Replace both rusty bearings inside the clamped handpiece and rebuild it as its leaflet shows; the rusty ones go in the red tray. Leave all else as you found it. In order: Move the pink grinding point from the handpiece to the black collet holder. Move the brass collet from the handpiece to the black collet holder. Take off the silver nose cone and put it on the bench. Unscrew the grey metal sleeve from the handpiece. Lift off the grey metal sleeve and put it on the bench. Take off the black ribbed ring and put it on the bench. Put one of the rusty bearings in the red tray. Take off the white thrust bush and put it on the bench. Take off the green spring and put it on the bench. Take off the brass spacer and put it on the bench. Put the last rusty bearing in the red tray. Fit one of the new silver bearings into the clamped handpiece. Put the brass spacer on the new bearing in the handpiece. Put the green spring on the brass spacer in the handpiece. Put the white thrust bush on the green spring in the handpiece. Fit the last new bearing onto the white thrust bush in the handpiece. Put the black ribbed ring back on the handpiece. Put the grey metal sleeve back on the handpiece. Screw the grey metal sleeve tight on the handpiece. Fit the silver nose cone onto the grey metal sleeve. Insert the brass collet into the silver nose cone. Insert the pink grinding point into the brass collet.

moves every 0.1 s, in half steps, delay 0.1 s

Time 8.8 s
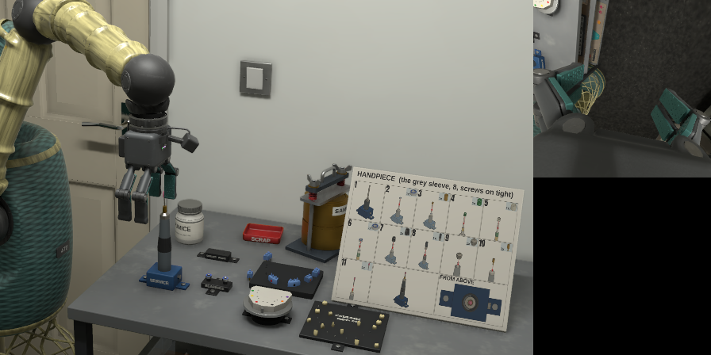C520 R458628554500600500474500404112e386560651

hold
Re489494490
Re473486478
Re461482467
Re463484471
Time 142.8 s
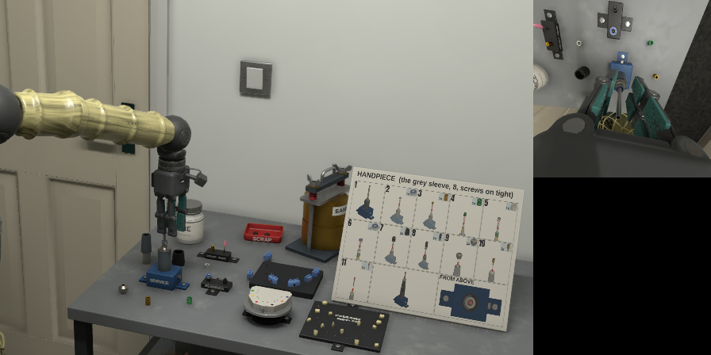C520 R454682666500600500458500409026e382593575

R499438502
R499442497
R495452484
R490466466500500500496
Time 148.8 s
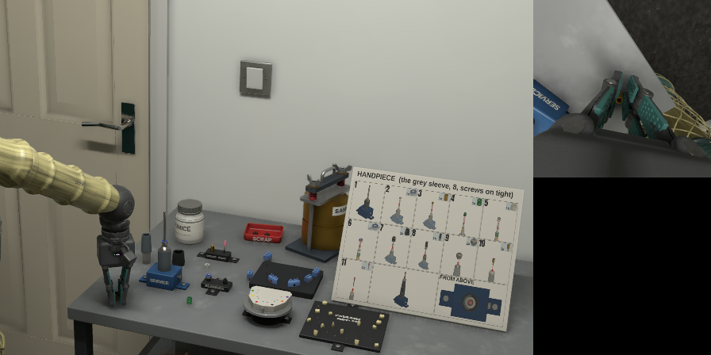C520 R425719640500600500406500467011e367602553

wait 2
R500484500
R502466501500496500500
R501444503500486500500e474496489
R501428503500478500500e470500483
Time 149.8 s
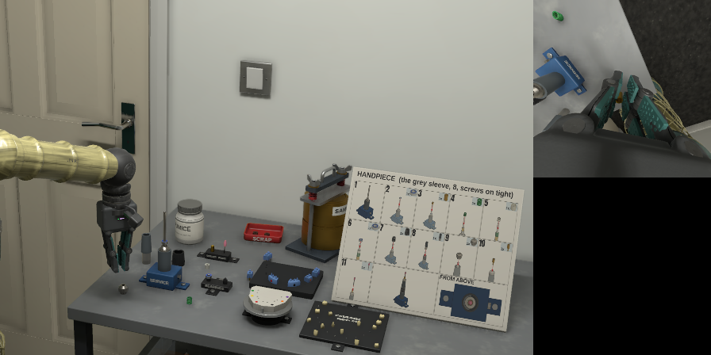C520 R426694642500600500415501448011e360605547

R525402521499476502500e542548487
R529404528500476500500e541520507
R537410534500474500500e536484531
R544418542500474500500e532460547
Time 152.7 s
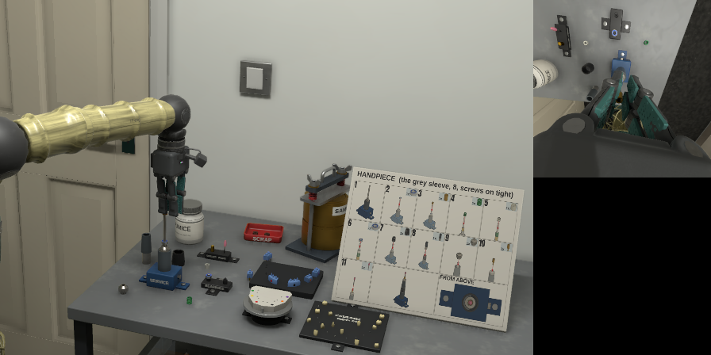C520 R454671666500600500458500409011e388606565

R497512501
R499524502
R500538500e511514496
R500546500e513518496
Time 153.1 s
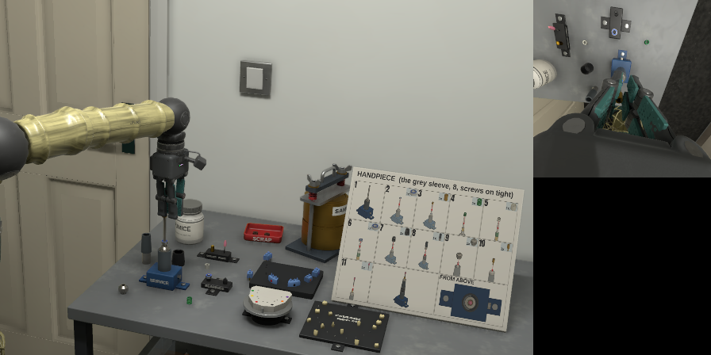C520 R453674666500600500458500409011e388607565

R500548500e513516497
R499546502e512514499
R499538502e509512500
R499528502e507510499
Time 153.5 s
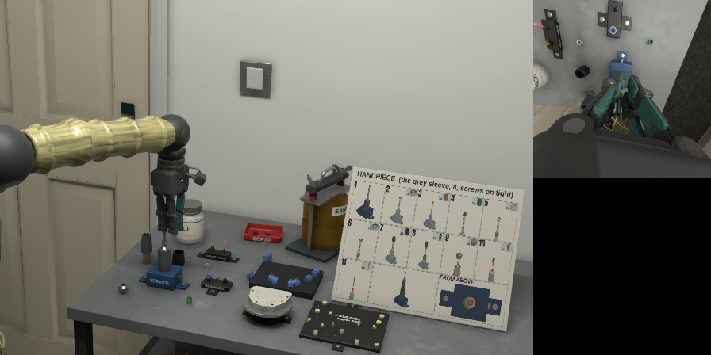C520 R453684666500600500458500409011e391610565

R500520500
R500514500
hold
hold
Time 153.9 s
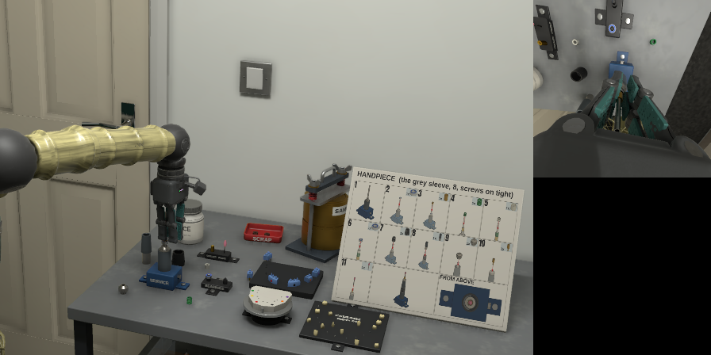C520 R453689666500600500458500409011e392612564

hold
R499500502500500500512
hold
hold
hold
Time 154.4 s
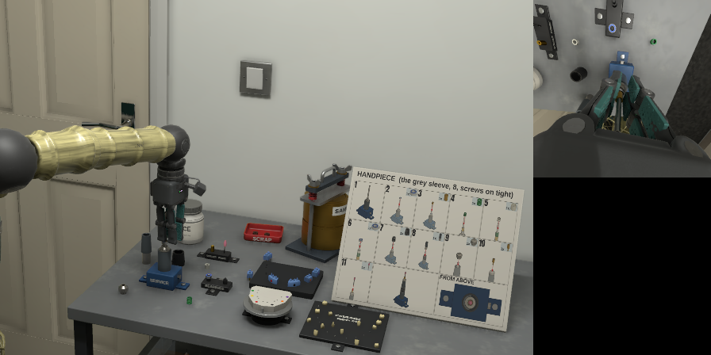C520 R453689666500600500458500409022e392612564

R500490500
R500476500
R499460502
R499446502
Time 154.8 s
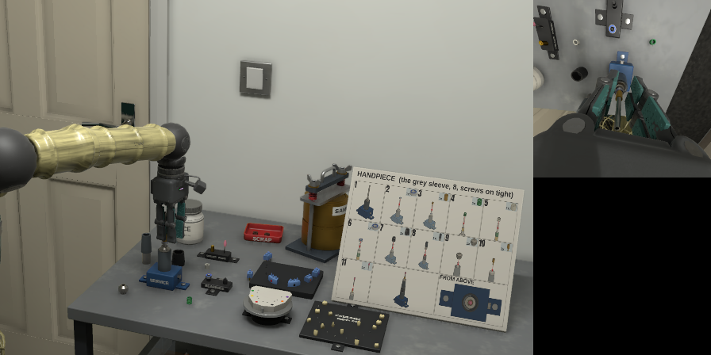C520 R453687666500600500458500409023e391611564

R499440502e487484503
R497438501e490488502
R501444498e490488502
R505450494e490488502
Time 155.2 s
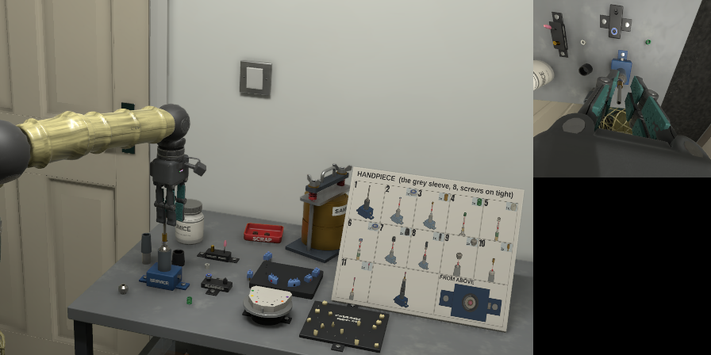C520 R453675666500600500458500409023e389608565

R517466479
R534486459
R547512441
R551538434e505538471
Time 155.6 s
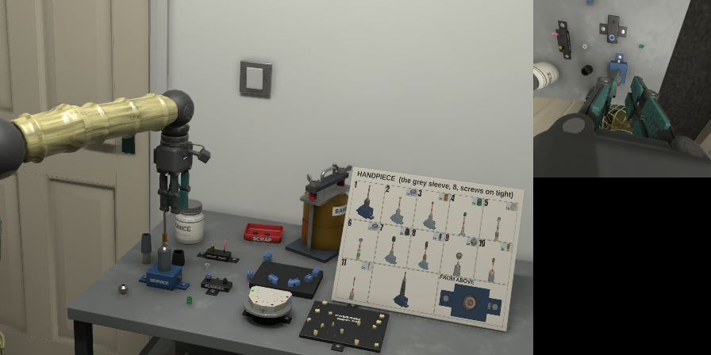C520 R457668661500600500458500409023e387607564

R548562439e510546471
R541580449e512544477
R531590460e513540482
R523596471e514538485
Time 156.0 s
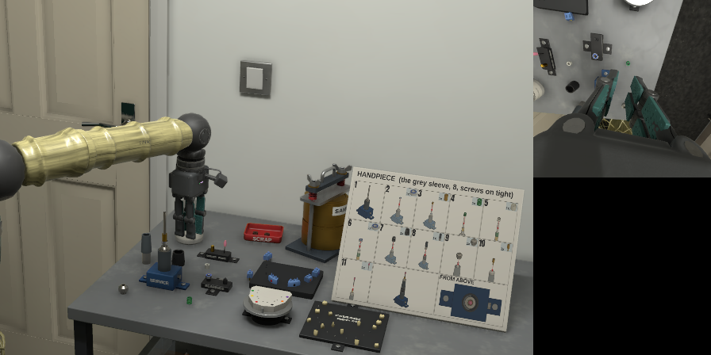C520 R467680648500600501458500409023e388616558

R514598480e517536488
R511592487e515532492
R505578494e515528496
R501564498e513524497
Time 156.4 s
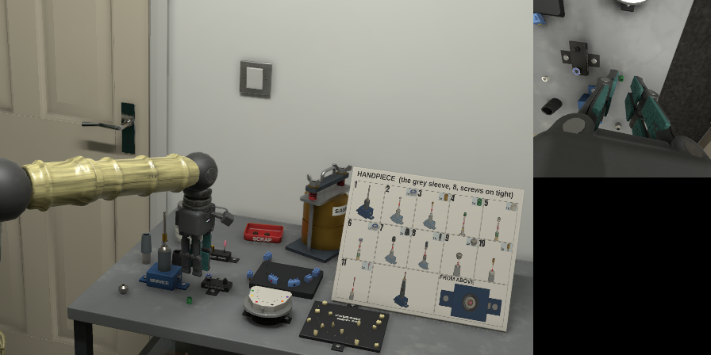C520 R471700643500600500458500409023e392623555

R500546500e510516498
R500534500e507510499
R499520502e504506500
hold
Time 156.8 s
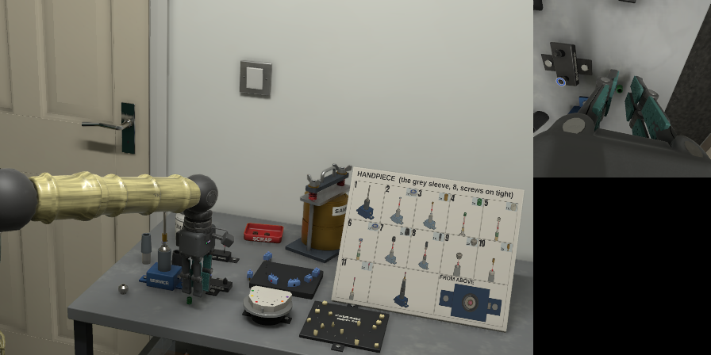C520 R472712643500600500458500409023e394627555

hold
hold
hold
R499514497
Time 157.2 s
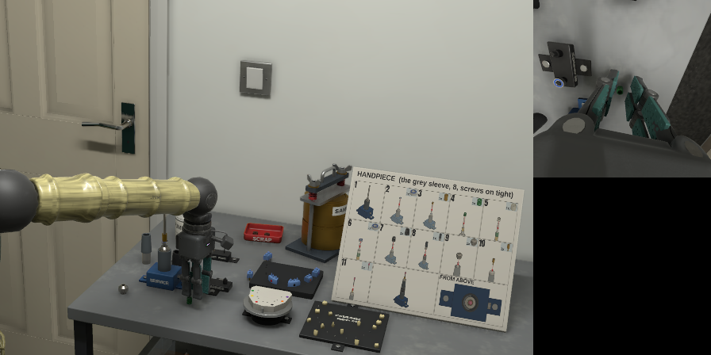C520 R472713643500600500458500409023e394627555

R499528497
R498532499
R500524500
R499512502
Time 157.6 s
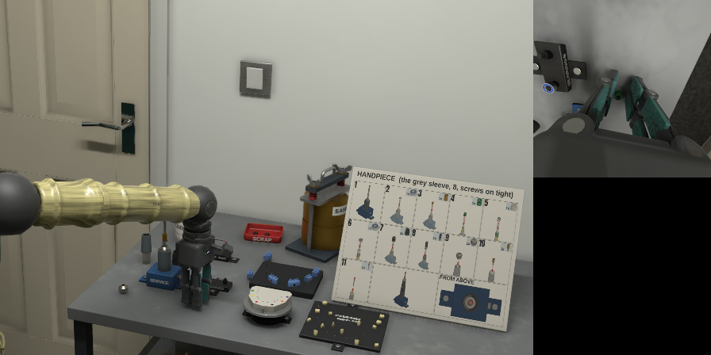C520 R472718642500600500458500409023e395629555

R499502502
hold
R500498500500500500485
hold
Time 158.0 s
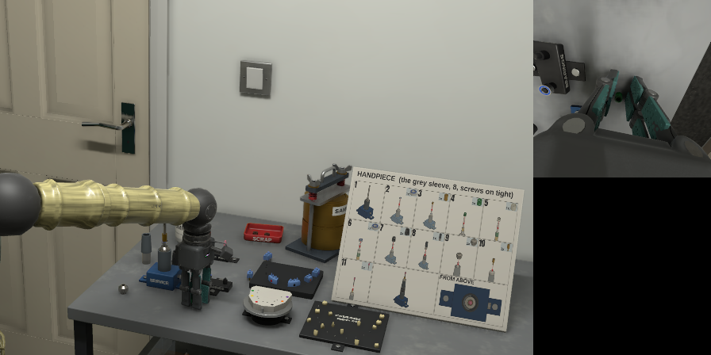C520 R472719642500600500458500409023e395629555

hold
hold
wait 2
R499484502e498500499
R499464502e494494499
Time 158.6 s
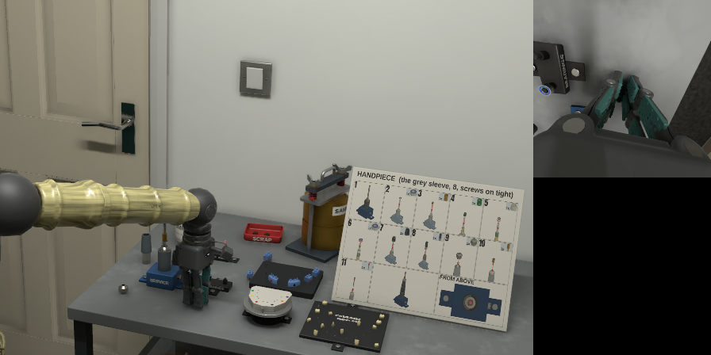C520 R472719642500600500458500409011e395629555

R499440502e488482501
R498420504e486474502
R495404506e482468505
R493396510e483466507
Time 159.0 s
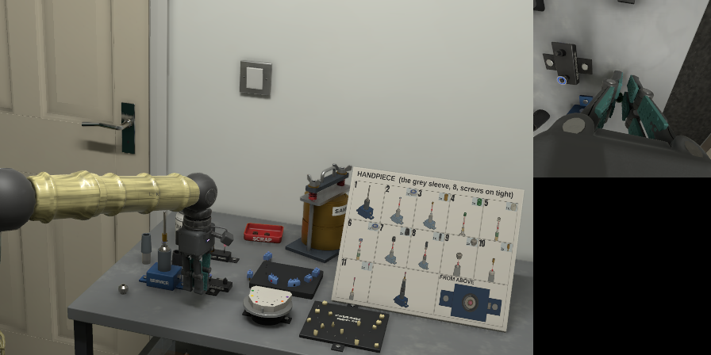C520 R472707642500600501458501409011e393626555

R490392515e483462512
R488392519e486460515
R483394525e487460518
R479396530e488458521
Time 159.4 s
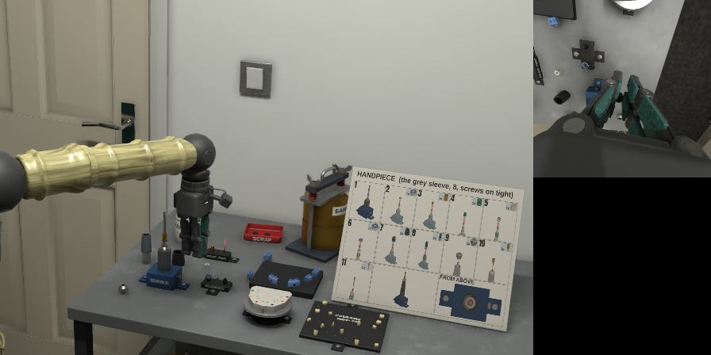C520 R470685645500600501458501409011e389618556

R471404539e488456525
R464412549e490456529
R458430557e494460530
R456450561e496464530
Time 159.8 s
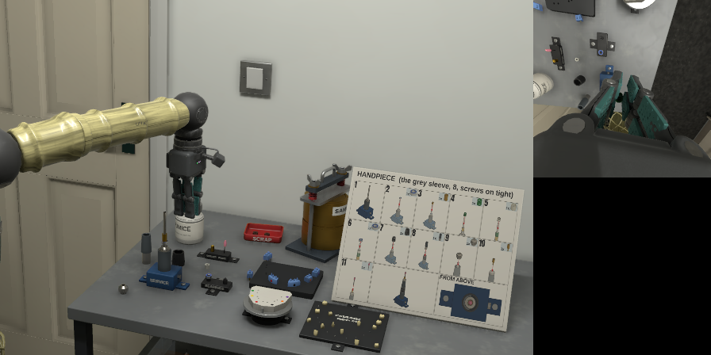C520 R464664653500600500458500409011e386609561

R460480554499500502500e499474524
R467502544e504484520
R480518526e505498507
R493520510
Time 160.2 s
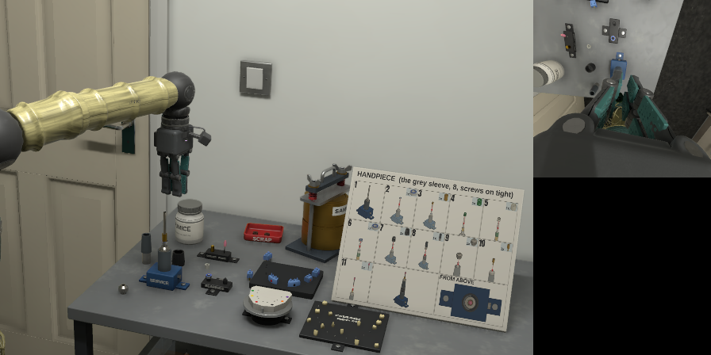C520 R455658664500600499458499409011e385603567

R499514502
hold
hold
hold
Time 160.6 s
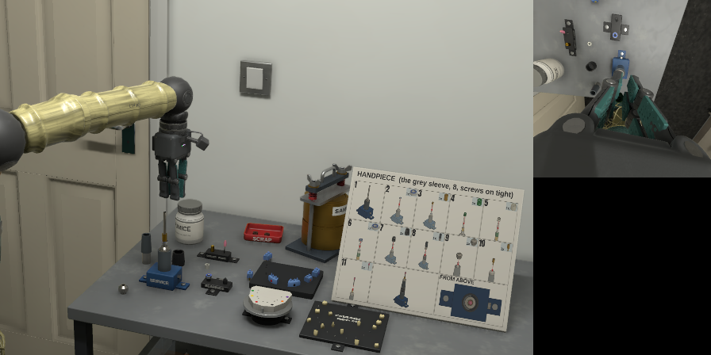C520 R454661665500600500458500409011e386603567

R497514501
R496528503
R496536503
R499536502
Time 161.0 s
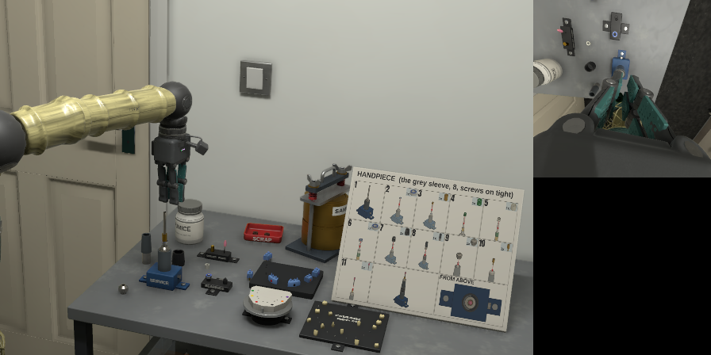C520 R454665666500600500458500409011e386604567

R500528500
R500520500e505512494
R499514502
R499512502
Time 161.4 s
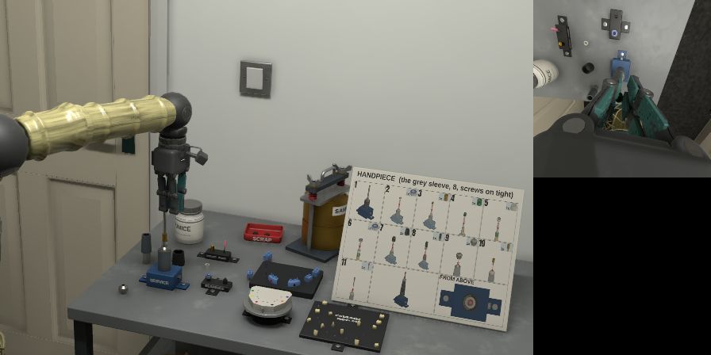C520 R454671666500600500458500409011e388606566

hold
hold
hold
R498514499
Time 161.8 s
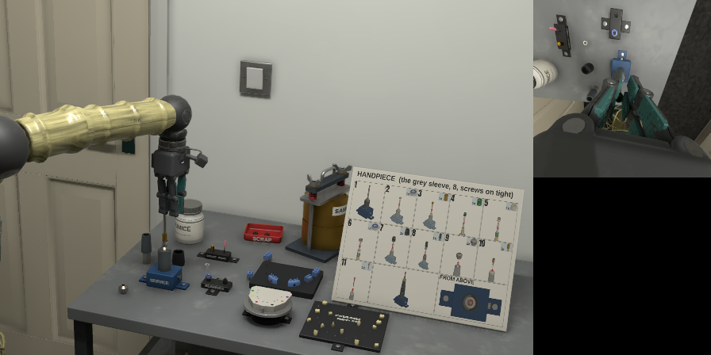C520 R454672666500600500458500409011e388606566

R498528499
R500540500
R500544500e510516494
R500540500e510516494
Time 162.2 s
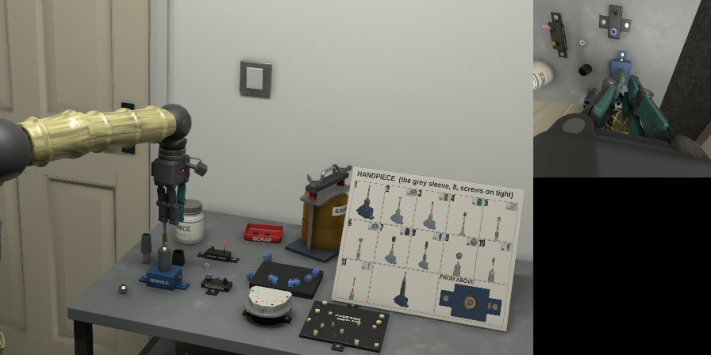C520 R454678666499600500458500409011e389607566

R500532500e507512495
R500522500
R500514500
hold
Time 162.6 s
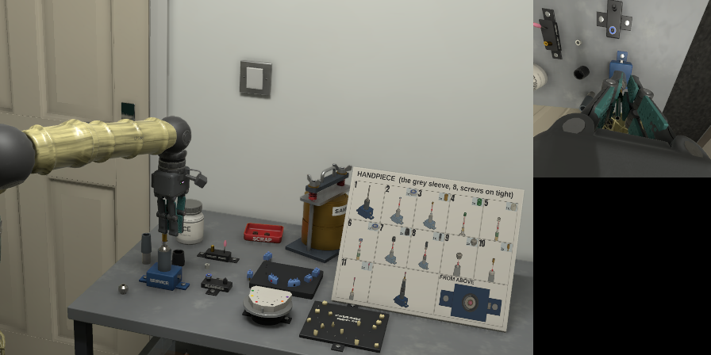C520 R454684666499600500458500409011e391610565

hold
hold
R500500500500500500511
hold
hold
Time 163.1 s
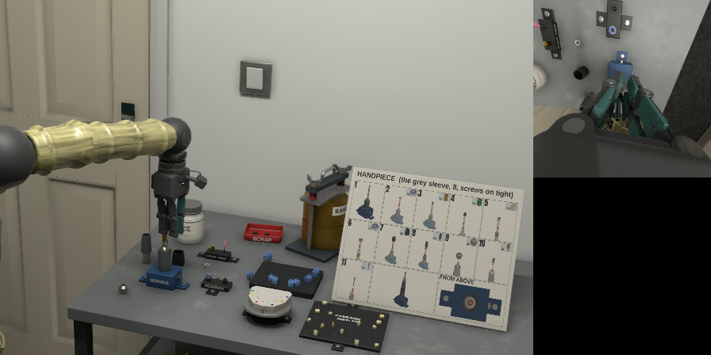C520 R454685666499600500458500409015e391610565

hold
R499490502
R499476502
R499458502
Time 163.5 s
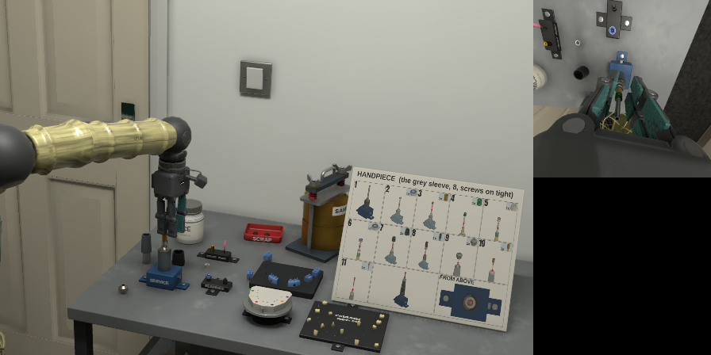C520 R454684665500600500458500409022e391610565

R499444502e488486501
R499436502e489486504
R501436503e488482505
R512448513e499480520
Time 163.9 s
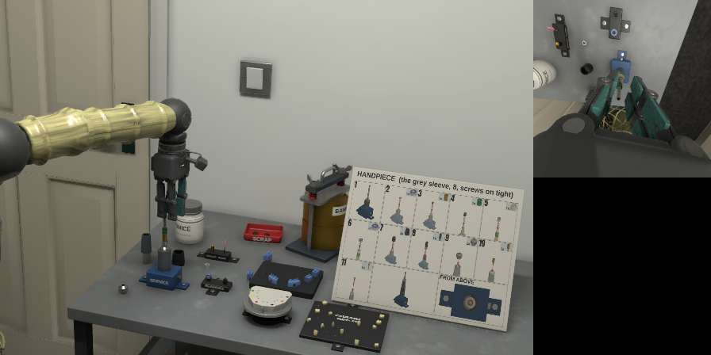C520 R454672666500600500458500409022e388607565

R530464530e517480538
R550482552e536482558
R565500566e552486575
R572520571e558494580
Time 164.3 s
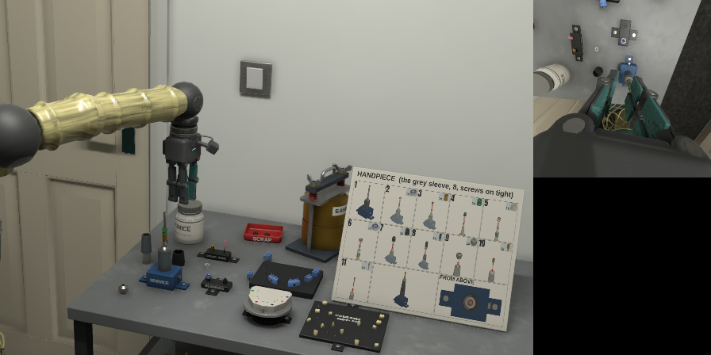C520 R461665673499600500458500409022e391603573

R570540571e560504577
R560562559e556516563
R544586542e548528542
R527602527e539534524
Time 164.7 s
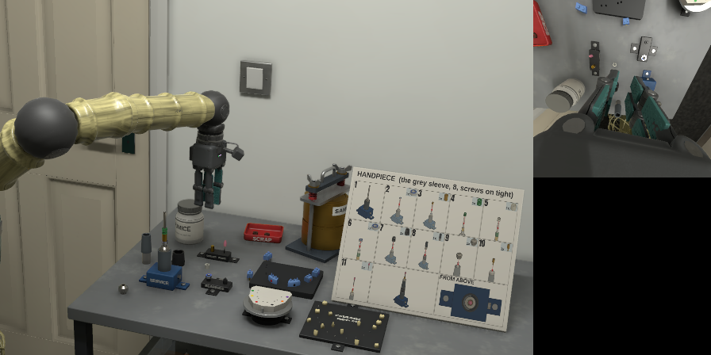C520 R475675687499600500458499409022e404603589

R515608514e534536512
R508606506e530536504
R503602504e526534502
R500590500501500498500e522532500
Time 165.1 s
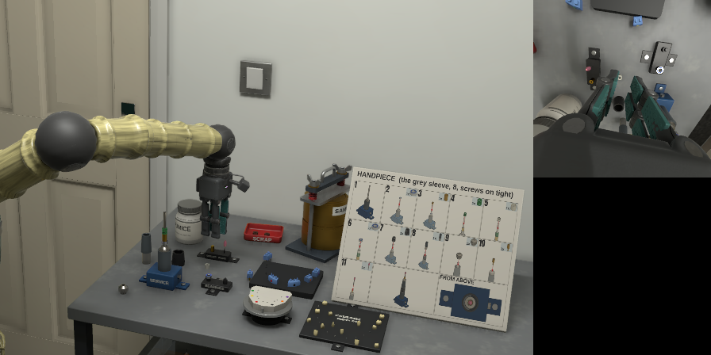C520 R478698690499600500458499409022e412611594

R500574500e518528500
R499552502e513520502
R498536499e508514502
R500520500e504506500
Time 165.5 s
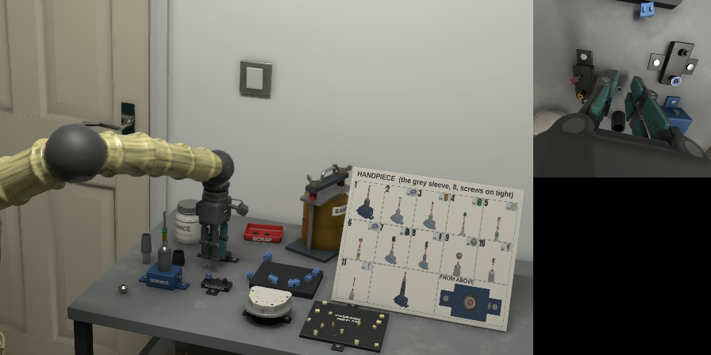C520 R478712690500600500458500409022e416617594

R500508500e503502499
hold
hold
R497512501
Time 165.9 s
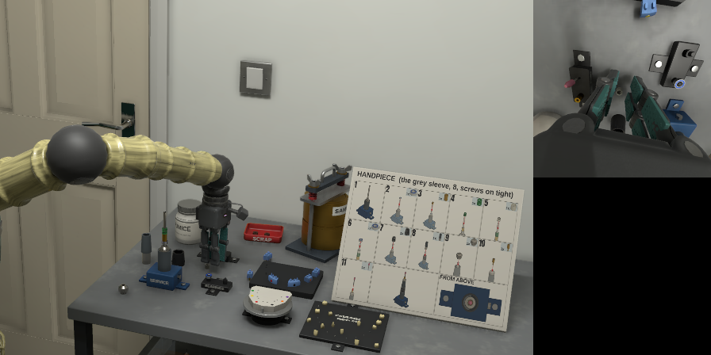C520 R478714690500600500458500409022e417617594

R497524501
R499526502
R500520500
R500512500
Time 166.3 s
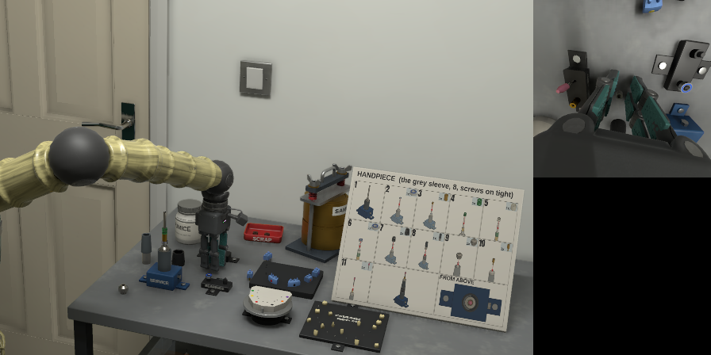C520 R478718690500600500458500409022e418618595

hold
R499500502
R497498501500500500486
hold
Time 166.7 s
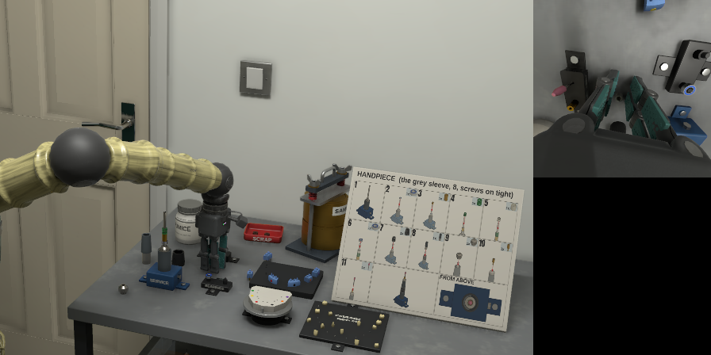C520 R478719690500600500458500409022e418619595

R500500500
hold
hold
R500500500500500500497
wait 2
R499484502e497498496
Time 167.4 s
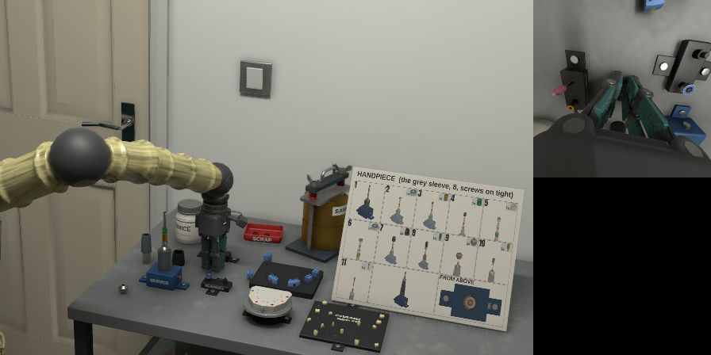C520 R478719690500600500458500409011e418619595

R499464502e492492494
R498436499e483478494
R496416498e476470490
R494400495e470464488
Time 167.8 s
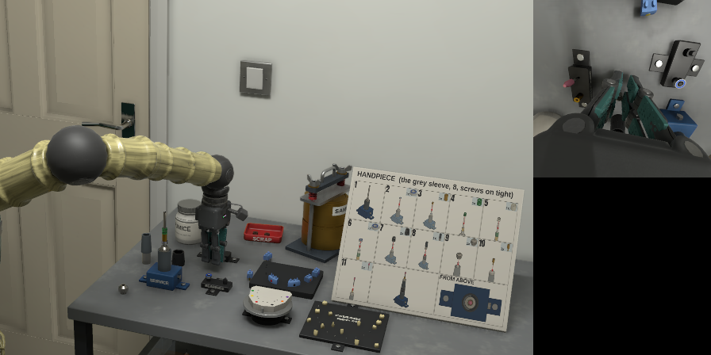C520 R478712690500600500458500409011e416617594

R491394491e467462486
R486388488e463462484
R479390483e461464480
R472394475e457466474
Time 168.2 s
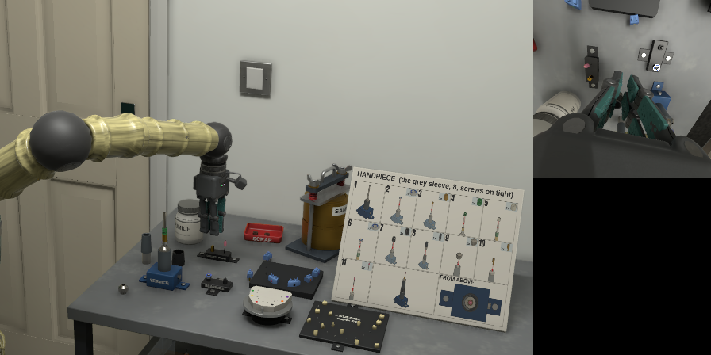C520 R476687687500600500458500409011e407607590

R467400468e455468469
R458408459e451474460
R448418452e446480451
R443436445e446490442
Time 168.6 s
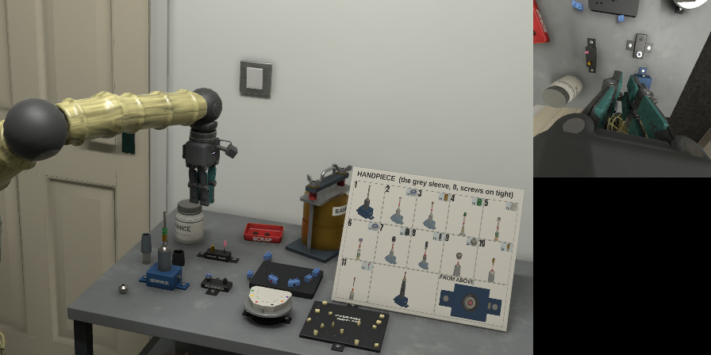C520 R469668681500600500458501409011e399602583

R442456442e448498438
R446484446e457506443
R457506456e468512453
R475520474e483512471
